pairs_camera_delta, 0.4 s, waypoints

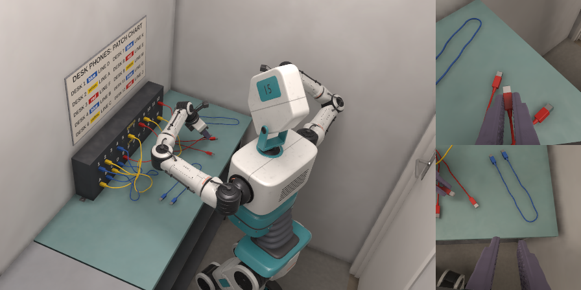R 178 -191 2150, -45 51 74, 52 -52 67, 28. L -54 -48 2158, 35 42 84, 60 59 -54, 13. Camera 1472, 12 -74 -66

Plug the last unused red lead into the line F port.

R: position x=+0 y=+0 z=+0 rotation rx=+0.0 ry=+0.1 rz=+0.0 | L: position x=-61 y=-6 z=-49 rotation rx=+3.9 ry=-24.1 rz=-22.3 grip=-13
